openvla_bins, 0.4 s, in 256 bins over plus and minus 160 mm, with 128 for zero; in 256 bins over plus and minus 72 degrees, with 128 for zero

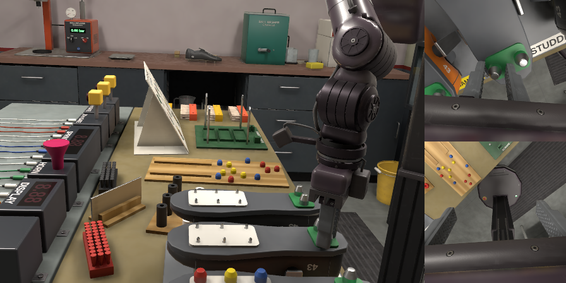R 231 -522 1271, -5 95 32, 58 -23 78, 110. L 178 144 651, -5 95 32, 48 -25 84, 27. Base. Camera 487, 5 -95 -32

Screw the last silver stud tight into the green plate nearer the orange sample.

128 128 128 128 128 128 255 129 128 128 132 50 102 63 128 128 128
